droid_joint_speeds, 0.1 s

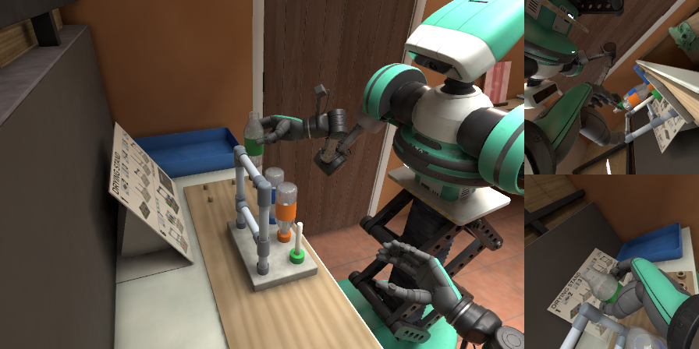R joints 32 18 -32 134 141 100 -57, 527 -186 288, 96 11 -27, 12 -99 0, 46, tips 15 14 124, 24 75 125, 6 75 125, -10 42 57, -22 42 51. L joints -21 58 10 112 155 -67 162, 396 215 135, 74 -66 13, 66 75 1, 68, tips 14 -5 124, 21 -88 125, 4 -88 125, -13 -89 122, -27 -89 109. Torso joints 227. Camera 811 553 639, -33 -79 -51, -92 38 1

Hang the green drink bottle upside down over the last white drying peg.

[0.15, -0.47, -0.13, 0.08, -0.08, 0.03, 0.26, 0.68, 0.000, 0.000, 0.000, 0.000, 0.000, 0.000, 0.000, 0.000, 0.000, 0.000, 0.000, 0.000, 0.000, 0.000, 0.000, -0.01, 0.00, 0.01, 0.00, 0.00, -0.01, 0.00, 0.29, 0.000, 0.000, 0.000, 0.000, 0.000, 0.000, 0.000, 0.000, 0.000, 0.000, 0.000, 0.000, 0.000, 0.000, 0.000, 0.000]
